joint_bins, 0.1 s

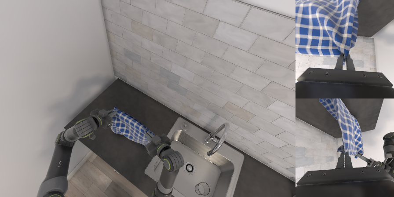R joints 60 -11 99 40 -102 -17, 575 101 507, 32 80 -50, -93 37 -1, 2. L joints 45 50 126 43 -106 36, 569 334 506, 82 3 -57, -4 100 0, 9. Torso joints 760. Camera 313 -25 1267, 49 28 -83, 56 -83 6

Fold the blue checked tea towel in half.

117 124 136 131 127 121 0 112 136 141 123 141 138 12 128
